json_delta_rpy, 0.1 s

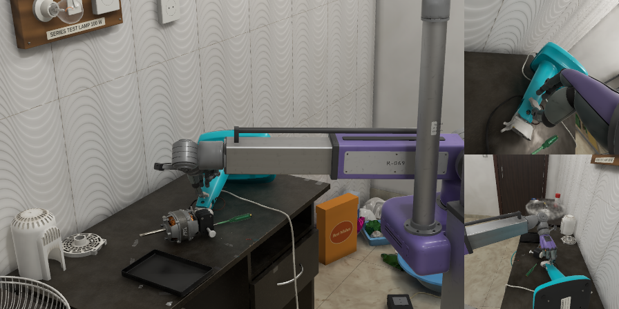R 343 657 86, 23 -13 -96, 88 -40 26, 28, tips 15 26 122, 24 69 123, 6 69 123, -9 31 78, -18 33 70. Camera -1461 875 898, 92 -16 -37, -19 -98 -5

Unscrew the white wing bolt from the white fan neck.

{"arm": {"position": {"x": -0.4, "y": -0.3, "z": 0.4}, "rotation": {"roll": 0.0, "pitch": 0.0, "yaw": -0.5}}}
